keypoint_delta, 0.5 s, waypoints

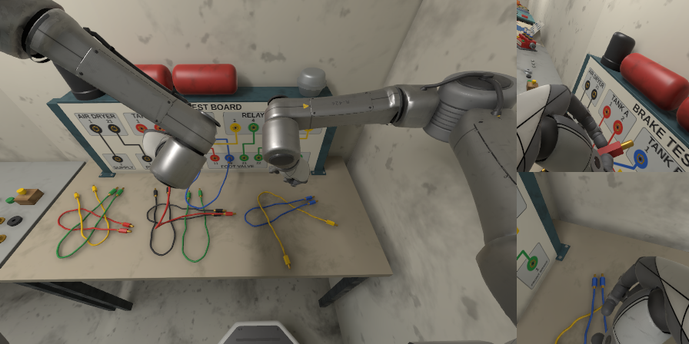R 74 461 418, -36 83 43, 92 39 1, 12, tips 17 31 122, 18 72 124, 7 47 80, -11 44 71. L -229 342 457, 11 51 86, 99 5 -15, 0, tips 18 -39 123, 19 -62 124, 7 -49 67, -11 -46 60. Base. Head -1 47. Camera 703, 0 73 68, 100 0 0

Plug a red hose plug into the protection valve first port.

R500500500504502500496498500t500499500i500500500m500500500r500500500 L413631570457558457448552453t503467480i507529479m500500500r500500500 B500500500
